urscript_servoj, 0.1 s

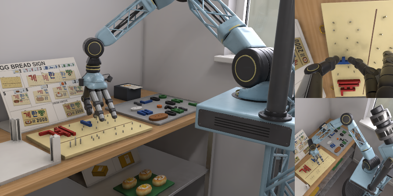R joints 23 51 51 105 -50 50 -115, 700 159 69, 0 2 -100, -98 22 0, 24, tips 0 -25 176, 30 116 164, 0 22 178, -30 114 166. Torso joints 531. Camera -266 1140 490, 55 -80 -25, -82 -58 3
servoj([0.3999, 0.8858, 0.8893, 1.8253, -0.8736, 0.8659, -2.0058])
rq_move(215)
set_thumb([0.000, -0.025, 0.176])
set_index([0.030, 0.116, 0.164])
set_middle([0.000, 0.022, 0.178])
set_ring([-0.030, 0.114, 0.166])
set_torso([0.531])

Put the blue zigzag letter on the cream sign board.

servoj([0.4645, 0.8179, 0.8604, 1.8824, -0.8142, 0.8254, -1.8553])
rq_move(181)
set_thumb([0.000, -0.037, 0.176])
set_index([0.030, 0.123, 0.158])
set_middle([0.000, 0.034, 0.178])
set_ring([-0.030, 0.124, 0.158])
